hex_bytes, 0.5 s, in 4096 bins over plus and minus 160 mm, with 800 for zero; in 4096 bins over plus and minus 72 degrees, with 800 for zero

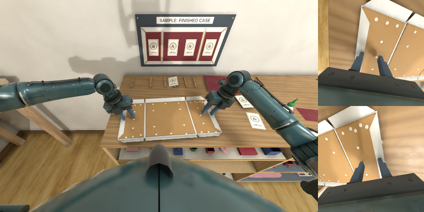R 248 465 378, -26 97 0, 96 26 7, 40. L -150 465 350, 24 97 3, 97 -24 7, 41. Base. Head 0 48. Camera 487, 0 74 67, 100 0 0

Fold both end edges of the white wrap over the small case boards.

800800800800800800A1C7FD80F7E0800800800A33800800800800800
